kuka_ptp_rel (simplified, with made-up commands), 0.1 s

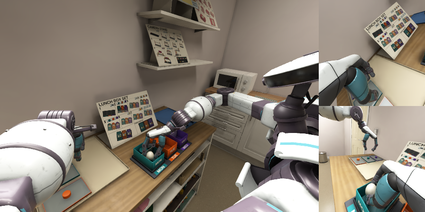R joints 111 40 -97 123 49 -36 68, 583 123 79, -13 43 -90, 76 62 18, 20, tips 21 30 153, 22 86 154, 9 56 79. L joints 136 72 -109 102 90 -49 7, 755 410 155, 0 0 -100, -92 39 0, 43, tips 22 -26 153, 34 -90 155, 9 -90 154. Torso joints 421. Base. Camera 178 552 628, 60 -69 -41, -73 -68 7

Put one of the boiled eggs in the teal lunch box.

R: PTP_REL {A1 -0.84, A2 -0.09, A3 -0.04, A4 -0.30, A5 -0.82, A6 0.19, A7 -0.02}
R: GRIP(5.0)
L: PTP_REL {A1 -0.02, A2 -0.04, A3 0.00, A4 -0.05, A5 0.02, A6 0.01, A7 -0.02}
L: GRIP(44.1)
